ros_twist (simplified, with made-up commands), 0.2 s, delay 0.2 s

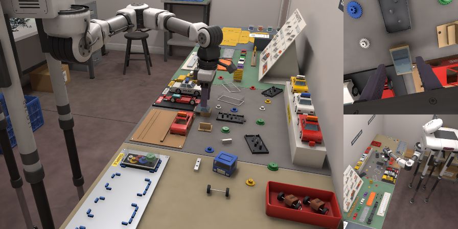R 666 64 859, 0 1 -100, -26 -97 -1, 51. Base. Camera 555 -916 1322, -1 88 -47, 100 1 1

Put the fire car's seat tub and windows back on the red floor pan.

twist: {linear: {x: -0.002, y: -0.001, z: -0.016}, angular: {x: 0.00, y: 0.00, z: 0.00}}
gripper: {position: 0.051}
cmd_vel: {linear: {x: 0.000, y: 0.000}, angular: {z: 0.00}}
